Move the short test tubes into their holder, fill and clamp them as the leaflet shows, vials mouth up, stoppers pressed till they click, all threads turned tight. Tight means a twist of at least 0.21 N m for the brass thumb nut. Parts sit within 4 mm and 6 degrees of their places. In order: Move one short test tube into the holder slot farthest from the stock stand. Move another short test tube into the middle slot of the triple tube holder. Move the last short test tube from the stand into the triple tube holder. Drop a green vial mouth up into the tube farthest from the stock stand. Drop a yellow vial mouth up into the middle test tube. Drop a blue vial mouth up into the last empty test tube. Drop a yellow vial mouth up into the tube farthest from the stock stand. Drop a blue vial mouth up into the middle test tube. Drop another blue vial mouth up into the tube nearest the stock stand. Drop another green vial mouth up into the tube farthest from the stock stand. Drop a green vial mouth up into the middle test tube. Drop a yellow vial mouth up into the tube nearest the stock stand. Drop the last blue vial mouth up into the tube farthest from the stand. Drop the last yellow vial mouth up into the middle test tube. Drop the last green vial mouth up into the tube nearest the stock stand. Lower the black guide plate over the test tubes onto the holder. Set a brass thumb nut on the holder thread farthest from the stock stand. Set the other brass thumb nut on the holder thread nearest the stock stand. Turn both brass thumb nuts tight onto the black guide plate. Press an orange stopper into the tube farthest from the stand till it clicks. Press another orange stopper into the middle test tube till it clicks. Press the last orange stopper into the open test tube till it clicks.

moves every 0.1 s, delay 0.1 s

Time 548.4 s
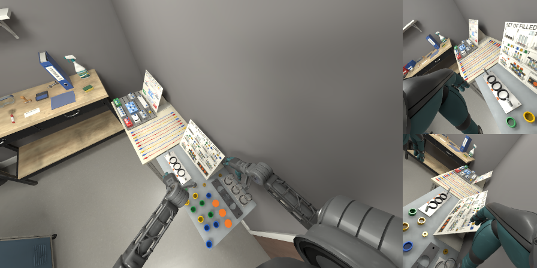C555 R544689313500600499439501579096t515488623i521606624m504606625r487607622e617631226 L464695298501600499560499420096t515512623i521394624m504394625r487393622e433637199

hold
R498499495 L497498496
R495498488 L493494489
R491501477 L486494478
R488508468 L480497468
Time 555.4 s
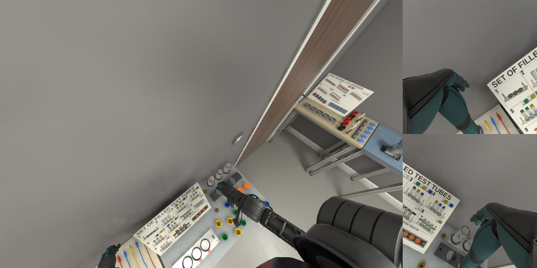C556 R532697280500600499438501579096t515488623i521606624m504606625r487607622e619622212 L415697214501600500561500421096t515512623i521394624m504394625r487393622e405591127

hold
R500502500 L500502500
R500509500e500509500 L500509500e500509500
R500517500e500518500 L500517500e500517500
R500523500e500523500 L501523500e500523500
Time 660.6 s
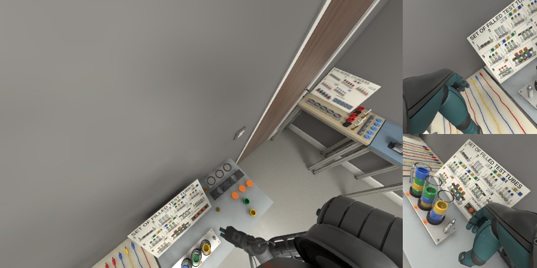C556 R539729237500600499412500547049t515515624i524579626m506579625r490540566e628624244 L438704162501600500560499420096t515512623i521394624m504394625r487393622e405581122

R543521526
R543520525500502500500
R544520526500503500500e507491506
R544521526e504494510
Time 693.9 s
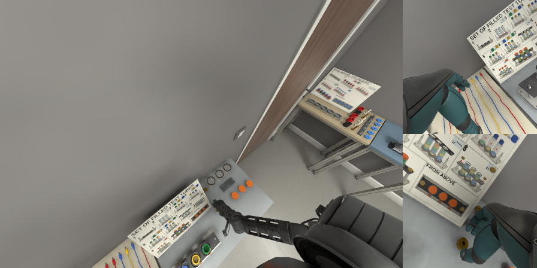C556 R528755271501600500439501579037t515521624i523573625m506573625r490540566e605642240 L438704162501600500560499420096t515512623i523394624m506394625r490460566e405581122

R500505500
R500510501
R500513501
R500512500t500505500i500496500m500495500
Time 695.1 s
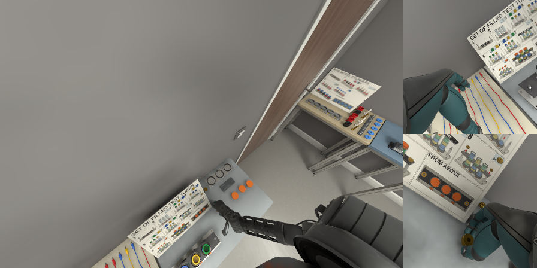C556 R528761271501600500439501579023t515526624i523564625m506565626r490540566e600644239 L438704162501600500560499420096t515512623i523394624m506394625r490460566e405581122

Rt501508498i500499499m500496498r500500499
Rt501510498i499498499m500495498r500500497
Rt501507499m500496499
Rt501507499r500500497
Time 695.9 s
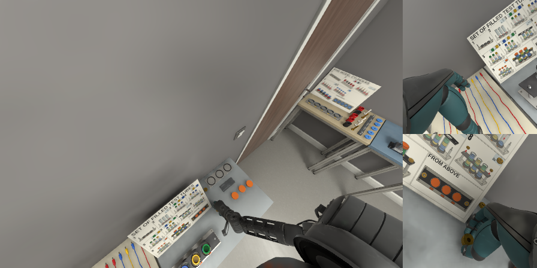C556 R528760271501600500439501579020t515528624i524563625m507564625r490540561e601644239 L438704162501600500560499420096t515512623i523394624m506394625r490460566e405581122

R489474486500496500500m500493498r500501497e515493502
R482470476500494500500r500501497e513493498
R475467467500491500500t501511497e509494496
R473467465500489500500r500501498e506496497
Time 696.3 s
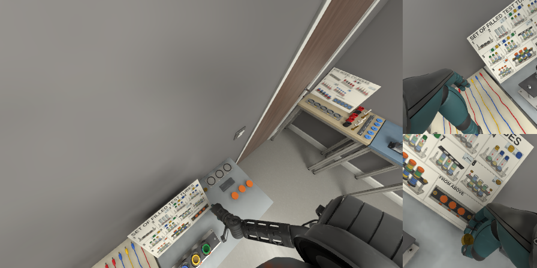C556 R522748263501600500434501575020t515528624i524563625m507564626r490541557e606641239 L438704162501600500560499420096t515512623i523394624m506394625r490460566e405581122

R472467464500488500500t501512497i499495498e504498499
R472467464500486500500m499492497r500502499
R472467464500485500500
R472468464500484500500t501513497
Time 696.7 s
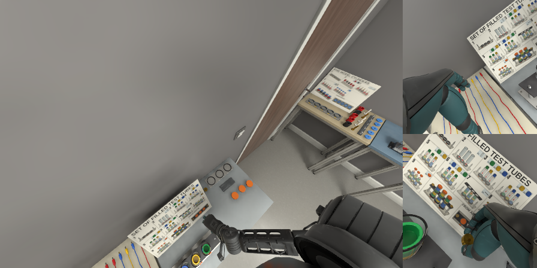C556 R510734248501600500421501561020t515528624i524563625m506564626r490543556e608640239 L438704162501600500560499420096t515512623i523394624m506394625r490460566e405581122

R471471463499483500500
R470476462499482500500
R469485460500482501500t501514496i499495499e480510506
R468494459500481501500m500492497e474512505
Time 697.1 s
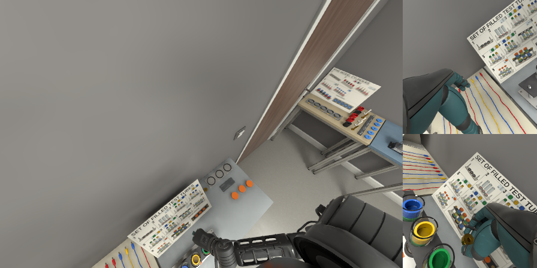C556 R498723231501600500408501539020t515528624i524563625m506564626r490543556e605642239 L438704162501600500560499420096t515512623i523394624m506394625r490460566e405581122

R468499459499481500500e470513503
R467500458499481500500e467513500
R467500457500482500500e463511498
R466500456500483500500
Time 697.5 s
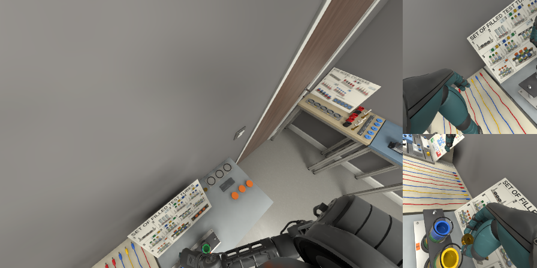C556 R484722213500600500401500512020t515529624i524563625m506564626r490543556e592647240 L438704162501600500560499420096t515512623i523394624m506394625r490460566e405581122

R466500456499484500500
R467502458499486500500
R475513468499491500500
R484525479500495500500
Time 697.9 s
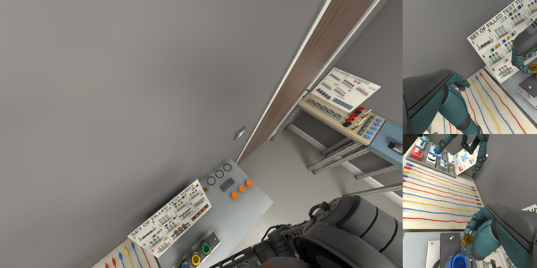C556 R470723195500600500401500490020t515529624i524563625m506564626r490543556e575651237 L438704162501600500560499420096t515512623i523394624m506394625r490460566e405581122

R493527490
R497520496
R500510499
hold
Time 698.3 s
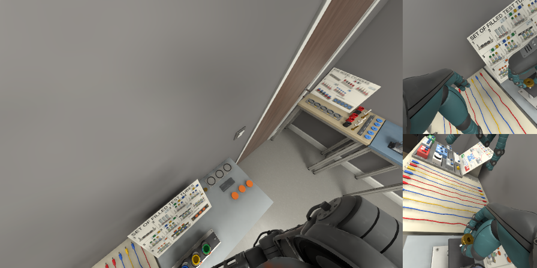C556 R467733191501600501401501487020t515529624i524563625m506564626r490543556e566650233 L438704162501600500560499420096t515512623i523394624m506394625r490460566e405581122

R500500500
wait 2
R500502499501499501500e498501505
R500505499502499502500e496501506
R500506500e496501505
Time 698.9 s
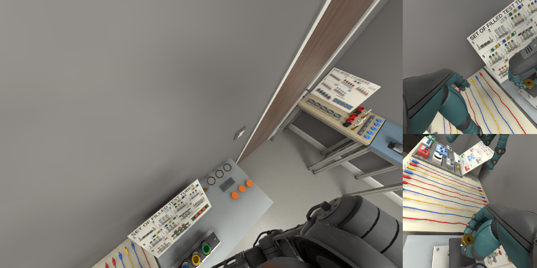C556 R467734191500600501401500487020t515529624i524563625m506564626r490543556e565650233 L438704162501600500560499420096t515512623i523394624m506394625r490460566e405581122

R500506500e495501504
R500507500e494501505
R500507500e494500505
R500504500e496500503
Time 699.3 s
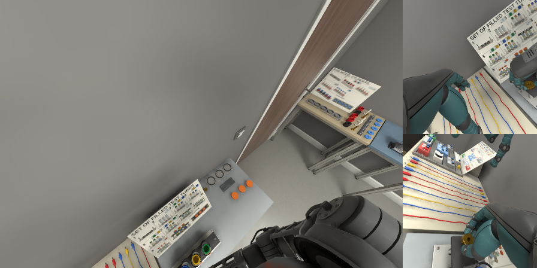C556 R467737191499600502401499486020t515529624i524563625m506564626r490543556e563651235 L438704162501600500560499420096t515512623i523394624m506394625r490460566e405581122

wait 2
Rt500507498i499497499m500496498
Rt500499500i500499500m500499500
Rt500498500i500502500m500502500
Rt500496500i500505500m500504500
Rt500492500i500510500m500510500r500499502
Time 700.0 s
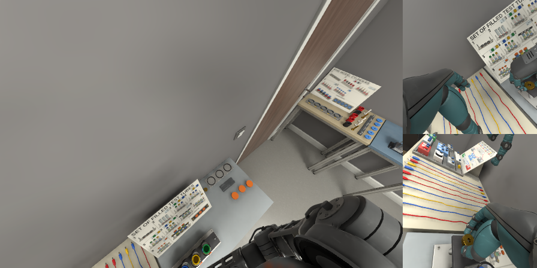C556 R467738191499600502401499486022t515526624i524563625m506564626r490543556e562651236 L438704162501600500560499420096t515512623i523394624m506394625r490460566e405581122

Rt500494500r500499505
Rt500497500m500505500r500499505
Rr500499505
R500495500r500499505
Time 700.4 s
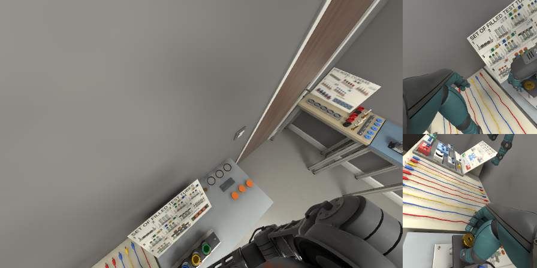C556 R467738191499600502401499486038t515520624i524573625m506574626r490542560e562651236 L438704162501600500560499420096t515512623i523394624m506394625r490460566e405581122

R500486500r500499504
R501475502r500499503
R503465505500501500500
R511468515500503500500
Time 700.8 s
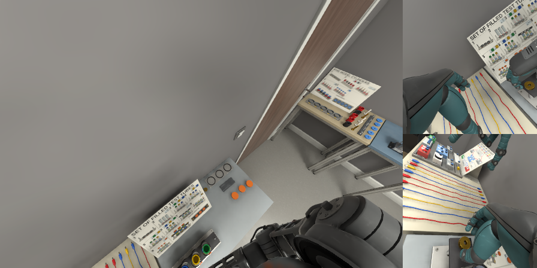C556 R467732191499600502401499486038t515520624i524573625m506573626r490541565e565651238 L438704162501600500560499420096t515512623i523394624m506394625r490460566e405581122

R522482531500506500500e531500521
R530495543500508499500
R531500547500509499500
R531501545500510500500
